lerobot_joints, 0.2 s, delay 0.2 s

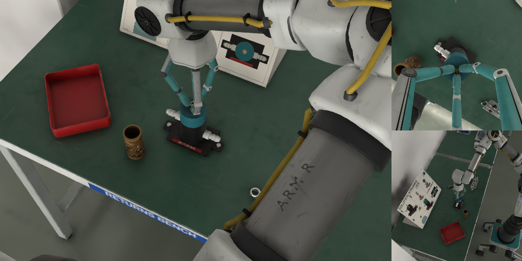R joints 127 18 -120 111 113 -64 163, 531 5 123, 0 0 -100, 12 -99 0, 9, tips 0 -11 199, 10 6 200, -9 5 199. Torso joints 291. Base. Camera 39 -253 845, 50 26 -83, 45 -89 0
{"j1.pos": 126.5, "j2.pos": 18.0, "j3.pos": -119.8, "j4.pos": 111.3, "j5.pos": 113.4, "j6.pos": -63.7, "j7.pos": 162.7, "grip.pos": 5, "thumb_x.pos": 0.0, "thumb_y.pos": -10.8, "thumb_z.pos": 199.2, "index_x.pos": 10.0, "index_y.pos": 5.5, "index_z.pos": 199.9, "middle_x.pos": -8.9, "middle_y.pos": 5.3, "middle_z.pos": 198.8, "t1.pos": 291.3, "forward.pos": 0.0, "left.pos": 0.0, "turn_left.pos": 0.0}

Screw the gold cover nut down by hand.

{"j1.pos": 123.6, "j2.pos": 19.5, "j3.pos": -116.5, "j4.pos": 111.1, "j5.pos": 111.0, "j6.pos": -67.2, "j7.pos": 134.5, "grip.pos": 9, "thumb_x.pos": 0.0, "thumb_y.pos": -14.1, "thumb_z.pos": 199.4, "index_x.pos": 12.9, "index_y.pos": 7.5, "index_z.pos": 199.3, "middle_x.pos": -12.6, "middle_y.pos": 7.0, "middle_z.pos": 199.0, "t1.pos": 292.2, "forward.pos": 0.0, "left.pos": 0.2, "turn_left.pos": 0.0}
